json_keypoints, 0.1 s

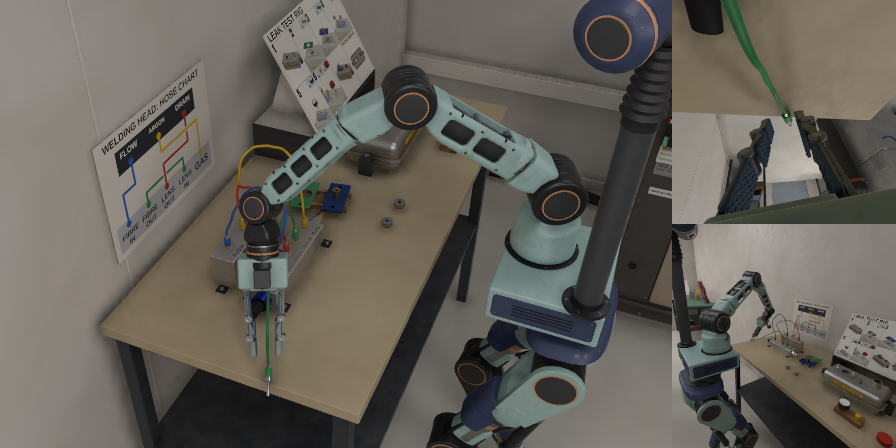R 484 373 60, -21 44 -88, -91 -42 0, 36. Base. Camera -39 1266 1204, 30 -72 -63, -92 -39 0
{"arm": {"points": [508.7, 321.2, 165.4, 509.2, 385.3, 60.2, 458.9, 361.7, 60.3]}, "base": [0.0, 0.0, 0.000]}

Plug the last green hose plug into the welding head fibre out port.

{"arm": {"points": [506.2, 324.5, 163.5, 506.7, 388.5, 58.2, 456.4, 365.0, 58.4]}, "base": [-0.1, 0.0, 0.000]}
